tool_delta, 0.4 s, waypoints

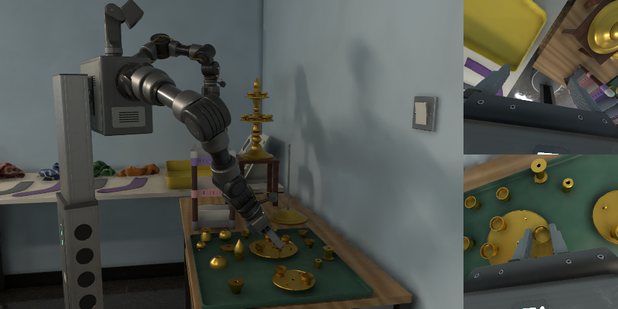R 149 484 1217, 64 77 5, 8 0 -100, 32. L -106 106 2025, 0 100 0, 51 0 -86, 110. Base. Camera 545, 0 16 99, 100 0 0

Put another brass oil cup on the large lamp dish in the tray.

R495500504500500500468 L500500500 B500500500
